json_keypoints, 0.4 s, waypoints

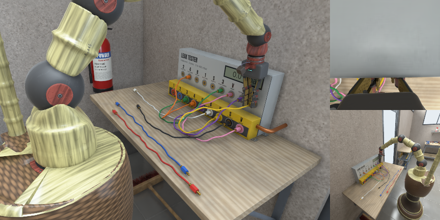R 732 -224 154, 13 -3 -99, -22 -98 0, 16. Base. Camera -175 -527 527, 68 59 -43, 66 -75 4
{"arm": {"points": [716.2, -220.5, 273.0, 736.0, -206.8, 154.1, 728.1, -242.0, 154.2]}, "base": [0.0, 0.0, 0.000]}

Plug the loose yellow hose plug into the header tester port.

{"arm": {"points": [714.4, -221.5, 273.2, 735.5, -202.6, 154.2, 725.0, -248.6, 154.4]}, "base": [-0.1, 0.0, 0.000]}
